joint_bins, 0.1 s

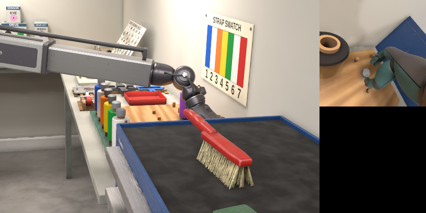R joints 17 83 298 -27 -56 47, 865 -309 57, 0 0 -100, 58 -82 0, 48, tips 15 16 122, 24 79 123, 6 79 123, -8 31 78, -18 32 70. Torso joints 607. Base. Camera 332 -1589 589, 26 92 -28, 96 -26 4

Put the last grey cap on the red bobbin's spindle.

128 127 128 128 128 128 131 128 128 128 128 128 128 128 128 128 128 128 128 128 128 128 128 128 128 128
